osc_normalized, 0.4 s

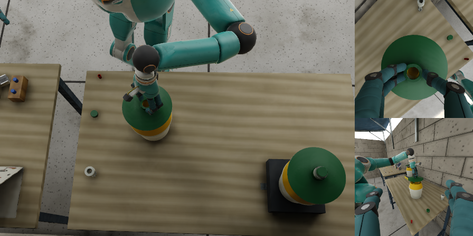R 345 -157 386, 20 98 -7, 98 -19 2, 126, tips 0 -75 146, 12 74 147, -12 74 147. L 453 311 246, 18 -5 -98, -39 -92 -3, 28, tips 0 23 144, 12 -23 146, -12 -23 146. Base. Camera 769 611 1318, -27 -17 -95, -41 91 -4

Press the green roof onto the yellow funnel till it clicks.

[0.000, 0.000, 0.000, 0.000, 0.000, 0.000, -1.00, 0.000, 0.000, 0.000, 0.000, 0.000, 0.000, 0.000, 0.000, 0.000, 0.000, -0.002, -0.071, 0.000, 0.000, 0.000, 0.79, 0.000, 0.000, 0.000, 0.000, 0.000, 0.000, 0.000, 0.000, 0.000, 0.000, 0.000, 0.000]
